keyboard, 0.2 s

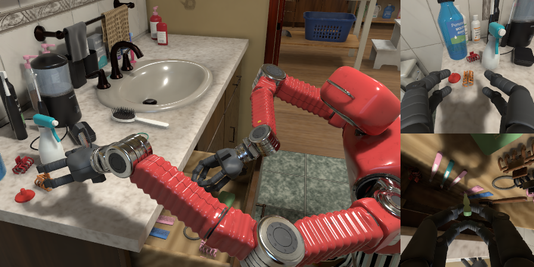R -11 652 795, -83 55 -13, 31 26 -91, 6, tips 18 -11 146, 18 11 147, -18 5 145, -18 -4 145. L -342 480 644, -83 41 39, 47 14 87, 62, tips 18 39 147, 18 -39 147, -18 -39 147, -18 39 147. Camera 1392, 0 52 86, 100 1 0

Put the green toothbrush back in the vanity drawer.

R> a10 f2 s3 k4 e7 l1 x6
